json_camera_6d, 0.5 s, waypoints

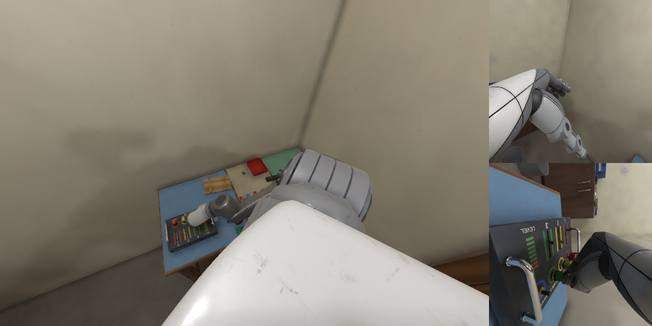R -250 250 781, -51 6 86, -73 50 -47, 0, tips 17 43 134, 18 54 135, 7 47 72, -11 44 64. L -417 272 -159, -13 -9 99, 99 2 13, 104, tips 9 10 133, 25 -112 135, 7 -113 135, -11 -113 131. Base. Head -58 47. Camera 823, 0 -68 -74
{"right": {"position": [-0.250, 0.250, 0.781], "rotation": [0.457, 0.865, 0.206, -0.730, 0.498, -0.468], "gripper": 0.000, "thumb": [0.017, 0.043, 0.134], "index": [0.018, 0.054, 0.135], "middle": [0.007, 0.047, 0.072], "ring": [-0.011, 0.044, 0.064]}, "left": {"position": [-0.417, 0.272, -0.159], "rotation": [0.030, -0.996, -0.084, 0.991, 0.019, 0.131], "gripper": 0.104, "thumb": [0.009, 0.010, 0.133], "index": [0.025, -0.112, 0.135], "middle": [0.007, -0.113, 0.135], "ring": [-0.011, -0.113, 0.131]}, "base": [0.000, 0.000, 0.000], "head": [-1.004, 0.828]}

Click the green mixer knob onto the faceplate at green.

{"right": {"position": [-0.249, 0.244, 0.775], "rotation": [0.463, 0.865, 0.196, -0.731, 0.497, -0.466], "gripper": 0.000, "thumb": [0.021, 0.074, 0.119], "index": [0.025, 0.024, 0.119], "middle": [0.007, 0.048, 0.067], "ring": [-0.011, 0.047, 0.060]}, "left": {"position": [-0.418, 0.270, -0.158], "rotation": [0.030, -0.996, -0.083, 0.991, 0.019, 0.130], "gripper": 0.104, "thumb": [0.009, 0.010, 0.133], "index": [0.025, -0.112, 0.135], "middle": [0.007, -0.113, 0.135], "ring": [-0.011, -0.113, 0.131]}, "base": [0.000, 0.000, 0.000], "head": [-1.003, 0.828]}
